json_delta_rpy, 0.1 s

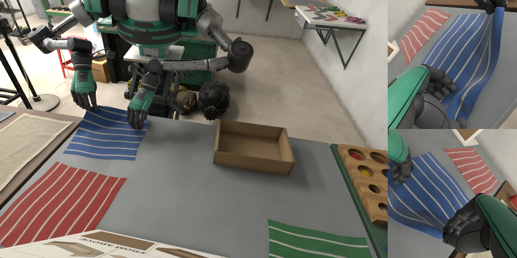R 460 -90 872, -1 -2 -100, 92 38 -2, 0, tips 15 38 125, 21 52 126, 3 48 126, -13 47 122, -28 49 109. L 437 76 815, 0 0 -100, -94 33 0, 47, tips 15 -15 124, 21 -77 125, 4 -77 125, -13 -77 122, -27 -76 109. Base. Camera 1071 385 1357, -76 -10 -65, -18 98 5

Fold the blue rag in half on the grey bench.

{"left": {"position": {"x": 0.5, "y": -0.2, "z": 0.0}, "grip": 0.41, "index": {"index_x": 0.0, "index_y": 1.4, "index_z": 0.0}, "middle": {"middle_x": 0.0, "middle_y": 1.0, "middle_z": 0.0}, "ring": {"ring_x": 0.0, "ring_y": 1.9, "ring_z": 0.0}, "little": {"little_x": 0.1, "little_y": 1.7, "little_z": 0.0}}}
